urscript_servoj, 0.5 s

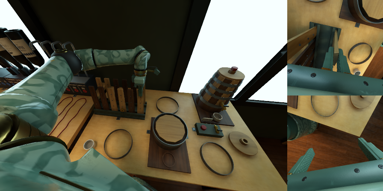R joints 115 79 -96 125 -122 119 132, 373 -358 289, 1 0 -100, 81 -59 1, 110. L joints 96 47 -93 93 -117 108 122, 494 253 201, -15 -7 -99, -92 -37 16, 10. Torso joints 316. Base. Head 29 45. Camera 145 39 594, 62 34 -71, 49 -87 0
servoj([2.0069, 1.3855, -1.6752, 2.1852, -2.1324, 2.0811, 2.2996]) # right
rq_move(0) # right
servoj([1.6812, 0.8249, -1.6230, 1.6165, -2.0457, 1.8907, 2.1342]) # left
rq_move(232) # left
set_torso([0.316])
set_base([0.000, 0.000, 0.0000])
set_head([0.5069, 0.7881])

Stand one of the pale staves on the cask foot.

servoj([1.8310, 0.7979, -1.6412, 1.6614, -2.0188, 1.9891, 1.8414]) # left
rq_move(255) # left
set_base([0.000, 0.000, 0.0001])
